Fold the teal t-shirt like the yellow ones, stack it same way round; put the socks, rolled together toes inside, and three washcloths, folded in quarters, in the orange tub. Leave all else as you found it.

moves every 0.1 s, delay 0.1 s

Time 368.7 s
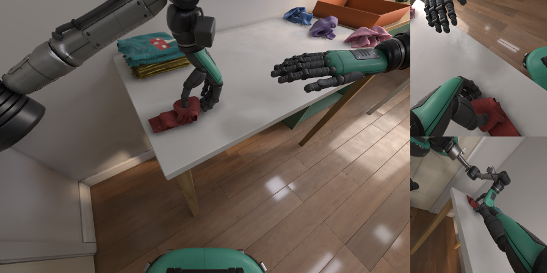C554 R562557327463593510407463506029t556604574i527643597m504653602r482645598l460623585e625531245 L493562329458589485416455470042t515482625i521424625m504424625r488424622l473420610e424532291 E500532

L497501499500500501500t500495500m500505500r500505500l500503500
L497501499500500502500t500495500i500504500m500505500r500506500l500503500
L498501499t500495500i500504500m500505500r500506500l500503500
L498501498499500501500t500495500i500504500m500505500r500506500l500503500
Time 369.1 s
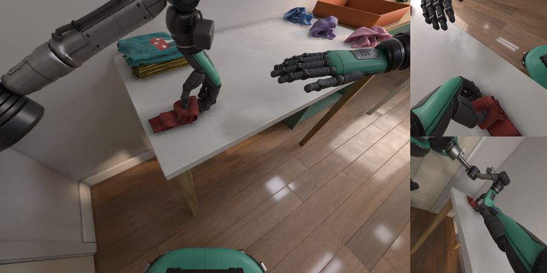C554 R562557327463593510407463506029t556604574i527643597m504653602r482645598l460623585e625531245 L492562328456589485416454471033t515477625i521429625m504429625r488429622l473423610e423532291 E500532

L497501498499500501500t500495500i500504500m500505500r500506500l500503500
L497501499t500494500i500504500m500505500r500506500l500504500
L497501499500500501500t500494499i500504500m500505500r500506500l500504500
L497501499500500502500t500494499i500504500m500506500r500506500l500504500
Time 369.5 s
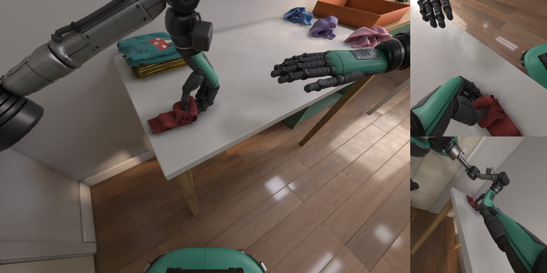C554 R562557327463593510407463506029t556604574i527643597m504653602r482645598l460623585e625531245 L491563328455588484417452471021t515471625i521434625m504436626r488437622l472428610e423532291 E500532

L498501499t500494500i500505500m500506500r500506500l500505500
L498501499499500501500t500496500i500505500m500506500r500506500l500505500
L497501498499500501500t500496500i500505500m500506500r500506500l500506500
L497501498t500494500i500505500m500506500r500506499l500506500
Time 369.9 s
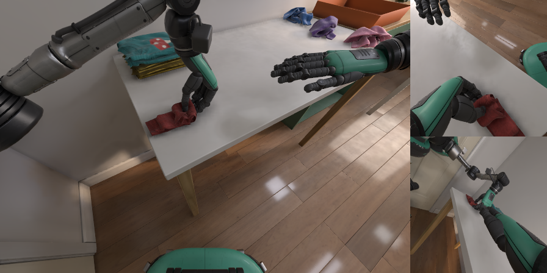C554 R562557327463593510407463506029t556604574i527643597m504653602r482645598l460623585e625531245 L490564327453587483418450471010t515466625i521439625m504442626r488445622l472434610e423532291 E500532

L497502499500500501500i500505500m500506499r500506499l500506500
L497502499500500502500t500492499i500506500m500507499r500506500l500506500
L497502499t500496499i500507500m500507499l500506500
L498502499499500501500i500508499m500507499l501506500
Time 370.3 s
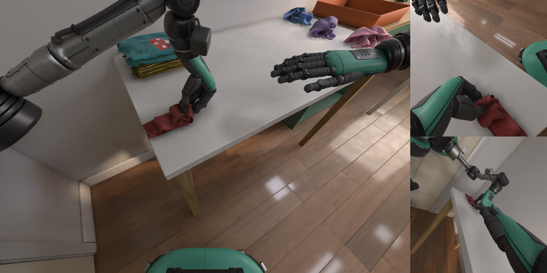C554 R562557327463593510407463506029t556604574i527643597m504653602r482645598l460623585e625531245 L489564327452586483419449471006t515466626i521443626m504446626r488451622l472440610e422533291 E500532

L498502499499500501500i500509498l501506499
Lt500484496m501504498l500507499
L499501500500500501500t502470490i499513495m501507496
Lt504458481i498519491m502511493l500503500
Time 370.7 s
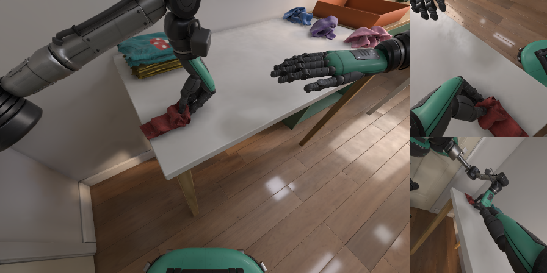C554 R562557327463593510407463506029t556604574i527643597m504653602r482645598l460623585e625531245 L488564327450585482420447472004t515468626i522448626m503450627r488453622l472449609e422533291 E500532

L500500500t505456479i497521490m502513493
hold
hold
Lt505457479i498523490
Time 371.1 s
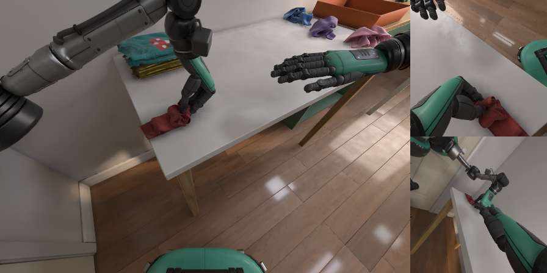C554 R562557327463593510407463506029t556604574i527643597m504653602r482645598l460623585e625531245 L488564327450585482420447472001t515465626i521447626m502451626r488453622l472451609e423532291 E500532

hold
hold
Li498523489
L501501500500500499500
L503499501501500497500
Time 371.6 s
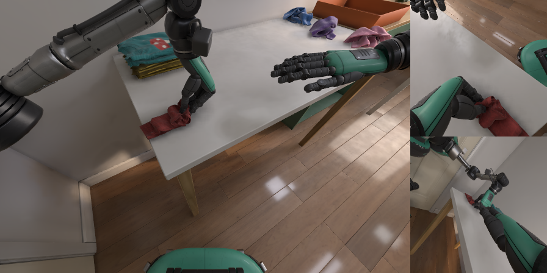C554 R562557327463593510407463506029t556604574i527643597m504653602r482645598l460623585e625531245 L488564327450585482420447472001t515465626i521447626m502451626r488454622l472451609e423532291 E500532

L506497503502499495500
L508496504502499494500
L509496504502499494500
L510495504503499493500t504458479
